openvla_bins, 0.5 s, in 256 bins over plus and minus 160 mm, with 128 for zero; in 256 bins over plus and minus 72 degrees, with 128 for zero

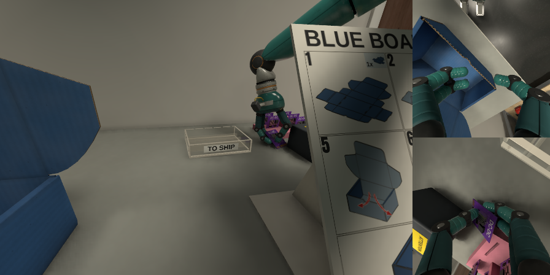R 216 5 511, 21 96 16, -68 3 74, 7, tips 0 -12 142, 12 11 144, -12 13 145. L -323 71 15, 0 93 37, -61 29 -74, 40, tips 0 29 130, 12 -28 130, -12 -28 130. Base. Head -51 22. Camera 1068, 0 -93 -37

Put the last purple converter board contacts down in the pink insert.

128 127 128 125 128 124 40 128 123 130 128 133 129 128 133 129 128 128 128 128 128 128 81 128 128 128 128 128 128 128 128 128 128 128 128 128 128
